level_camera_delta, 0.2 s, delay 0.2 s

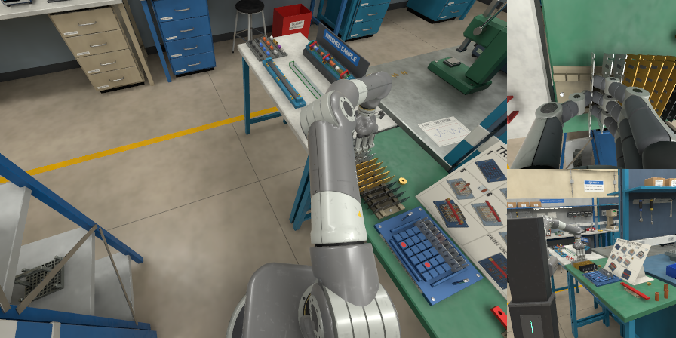R 425 762 653, 4 99 -16, 35 -16 -92, 0, tips 0 -10 175, 30 9 177, 0 9 178, -30 9 177. Base. Camera 815, 0 81 58, 100 0 0

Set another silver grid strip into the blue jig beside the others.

R501462499500500500500t500523486i500487494m500486494r500486494 B500500500
